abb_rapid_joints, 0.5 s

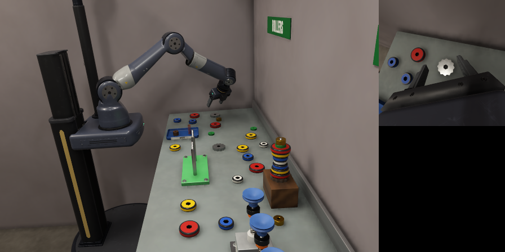R joints -17 66 55 40 75 60, 555 299 82, -33 55 -77, 86 51 0, 74. Torso joints 520. Base. Camera 487 -1329 580, -5 93 -36, 100 2 -9
MoveAbsJ [-17.2,65.8,54.8,40.0,74.8,60.0], vmax, fine, tool0;
g_MoveTo 74.0;
Set_torso [519.7];
Set_base [0.0,0.0,0.0];

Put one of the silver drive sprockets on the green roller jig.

MoveAbsJ [-17.9,66.9,54.1,40.3,74.2,60.1], vmax, fine, tool0;
